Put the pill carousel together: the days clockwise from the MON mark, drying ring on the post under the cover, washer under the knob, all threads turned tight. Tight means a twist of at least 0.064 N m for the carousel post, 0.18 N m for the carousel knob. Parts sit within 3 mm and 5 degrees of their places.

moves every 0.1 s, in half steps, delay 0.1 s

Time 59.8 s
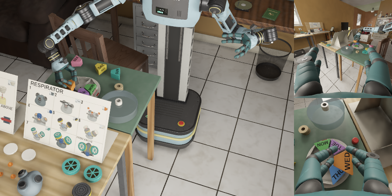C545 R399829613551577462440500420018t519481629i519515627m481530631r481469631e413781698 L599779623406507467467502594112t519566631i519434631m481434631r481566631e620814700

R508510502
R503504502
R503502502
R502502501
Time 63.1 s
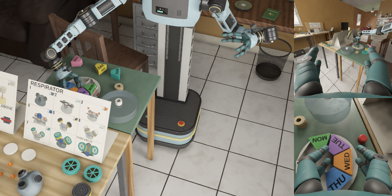C545 R401840613553577464444500417064t519460631i519540631m481541631r481459631e417783693 L599777623406507467467502594112t519566631i519434631m481434631r481566631e620812700

R501432503e498442503 L502434501e505442496
R501434503e499442502 L501436503e504442498
R502440501e501444498 L501440503e501444498
R502444501e501444498 L501444503e500444500
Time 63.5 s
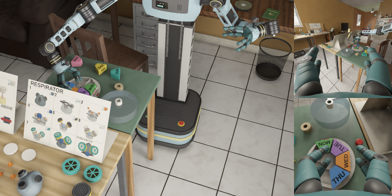C545 R401830613553577464444500417064t519460631i519540631m481541631r481459631e416774693 L599767623406507467467502594112t519566631i519434631m481434631r481566631e621803699

R502442501e501444498 L501442503e500444500
R502440501e500444500 L501442503e500444500
R501442503e500444500 L501444503e501444498
R501446503e501446498 L502446501e500446500
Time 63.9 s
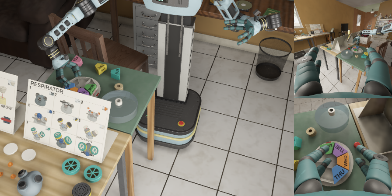C545 R401821613553577464444500417064t519460631i519540631m481541631r481459631e416765693 L599758623406507467467502594112t519566631i519434631m481434631r481566631e621794699

R501446503e501446498 L502448501e500446500
R502450501e503448495 L502452501e497446501
R502462501e504452493 L501462503e494452503
hold
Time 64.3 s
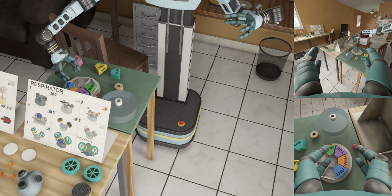C545 R401812613553577464444500417064t519460631i519540631m481541631r481459631e416756693 L599749623406507467467502594112t519566631i519434631m481434631r481566631e621785700

hold
R501496503
L502498501
hold
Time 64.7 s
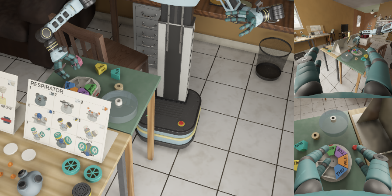C545 R401810613553577464444500417064t519460631i519540631m481541631r481459631e417752692 L599747623406507467467502594112t519566631i519434631m481434631r481566631e620781700

hold
R499498527501514503500t500495500i500505500m500504500r500495500
R496502555502532504500
R493516593505552507500m500504500r500496500
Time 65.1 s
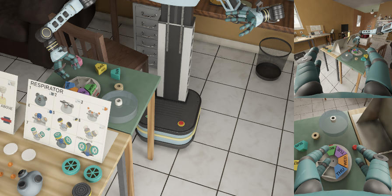C545 R401810613552577464443500418066t519459631i519541631m481541631r481459631e416753694 L599747623406507467467502594112t519566631i519434631m481434631r481566631e620781700

R494530621506568506500
R494540637508576507500
R498546641509580505500
R500548638512580502500
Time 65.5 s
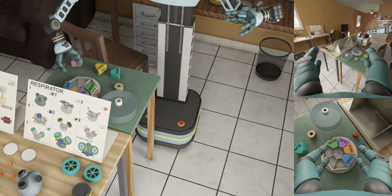C545 R398815630534581452419499442074t519455631i519545631m481545631r481455631e410747723 L599747624406507467467502594112t519566631i519434631m481434631r481566631e620781700

R500552638513582501500
R495554639515582502500
R486554643515582502500
R480552645515582502500
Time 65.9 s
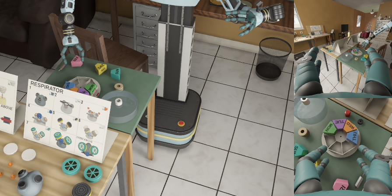C545 R398823651510584447401501484074t519455631i519545631m481545631r481455631e406719729 L599747623406507467467502594112t519566631i519434631m481434631r481566631e620781700

R481550639513578501500e502470485
R486552614512562500500e498496483
R492552583508546498500
R495540545
